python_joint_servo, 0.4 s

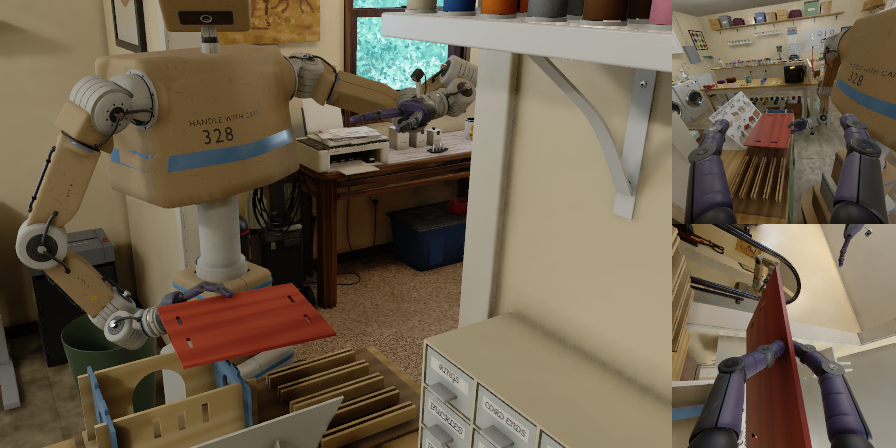R joints -14 32 -58 76 63 54 33, 289 -221 201, 80 47 38, -45 4 89, 0, tips 0 -7 144, 0 9 148. L joints 62 40 -29 86 -83 47 130, 376 133 501, -22 -97 -13, -97 23 -5, 126, tips 0 75 146, 0 -74 147. Torso joints 661. Base. Camera 1179 -940 777, -61 71 -35, 76 65 0
right.servo_j([-0.245, 0.563, -1.008, 1.334, 1.099, 0.947, 0.581])
right.gripper.move(0.000)
right.move_thumb(0.000, -0.007, 0.144)
right.move_index(0.000, 0.009, 0.148)
left.servo_j([1.088, 0.695, -0.503, 1.501, -1.457, 0.817, 2.274])
left.gripper.move(0.126)
left.move_thumb(0.000, 0.075, 0.146)
left.move_index(0.000, -0.074, 0.147)
torso.move(0.661)
base.move(0.000, 0.000, 0.000)

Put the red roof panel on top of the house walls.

right.servo_j([-0.360, 0.540, -0.659, 1.148, 1.126, 1.264, 0.887])
right.move_thumb(0.000, 0.013, 0.134)
right.move_index(0.000, -0.032, 0.116)
left.servo_j([1.089, 0.695, -0.504, 1.500, -1.457, 0.817, 2.273])
